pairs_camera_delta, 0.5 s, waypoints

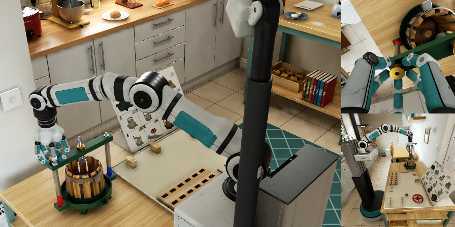R -426 164 1628, 1 86 52, 84 27 -46, 35, tips 0 -25 146, 24 -8 147, 15 20 147, -15 21 147, -24 -7 147. Base. Camera 1251, 0 -85 -52

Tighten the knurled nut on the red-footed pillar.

position x=+0 y=+1 z=+0 rotation rx=+0.0 ry=+4.4 rz=+3.0 grip=-24 thumb thumb_x=+0 thumb_y=+6 thumb_z=+1 index index_x=-8 index_y=+2 index_z=+0 middle middle_x=-5 middle_y=-7 middle_z=+0 ring ring_x=+5 ring_y=-8 ring_z=+0 little little_x=+3 little_y=+0 little_z=+0 | base forward=+0 left=+0 turn_left=+0.0
